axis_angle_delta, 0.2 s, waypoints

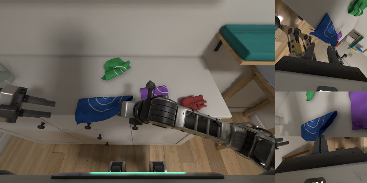R 318 54 875, 42 55 -73, 17 -83 -53, 3. L 301 323 906, 15 -74 -65, 50 -51 70, 42. Base. Head 0 54. Camera 113 0 1280, 58 0 -81, 0 -100 0

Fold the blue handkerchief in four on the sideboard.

right position: 1.1 0.7 2.1; rotation: -0.42 -0.12 0.90 8.3; gripper: 0.0
left position: 0.8 -0.1 1.3; rotation: 0.32 -0.45 -0.83 7.8; gripper: 4.5
